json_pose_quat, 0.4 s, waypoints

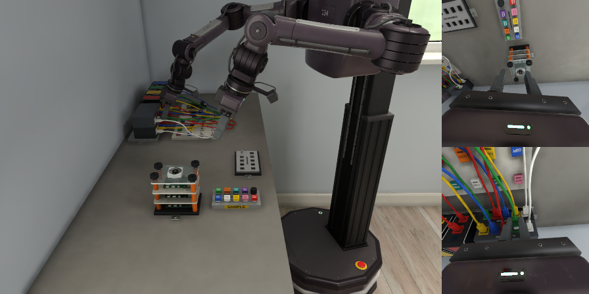R 677 -233 94, 40 -11 -91, 26 96 0, 13. L 555 294 249, 34 -17 -93, 47 88 1, 40. Base. Camera 732 1107 640, -19 -86 -47, -97 23 -3
{"right": {"position": [0.677, -0.233, 0.094], "rotation": [0.210, 0.130, 0.969, -0.029], "gripper": 0.013}, "left": {"position": [0.555, 0.294, 0.249], "rotation": [0.187, 0.239, 0.952, -0.044], "gripper": 0.040}, "base": [0.000, 0.000, 0.000]}

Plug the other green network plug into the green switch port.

{"right": {"position": [0.686, -0.235, 0.093], "rotation": [0.212, 0.129, 0.968, -0.028], "gripper": 0.000}, "left": {"rotation": [0.186, 0.239, 0.952, -0.047]}}
